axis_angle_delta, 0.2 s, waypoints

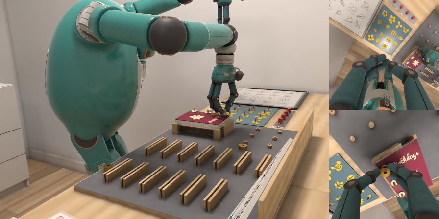R 415 -260 90, -3 -2 -100, -87 -49 4, 15, tips 0 -16 145, 12 15 147, -12 17 147. L 468 -18 336, 0 0 -100, -1 -100 0, 0, tips 0 5 144, 12 -4 147, -12 -4 147. Base. Camera 208 -1293 375, 1 97 -26, 100 -2 -5

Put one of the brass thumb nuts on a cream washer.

right position: 0.0 -0.1 0.0; rotation: 0.00 0.00 -1.00 18.0; gripper: 0.0; thumb: 0.0 1.1 -0.5; index: 0.0 -0.7 -0.2; middle: 0.0 -1.2 -0.4
left position: 0.0 0.0 0.0; thumb: 0.0 -0.1 -0.1; index: 0.0 0.3 -0.1; middle: 0.0 0.3 -0.1
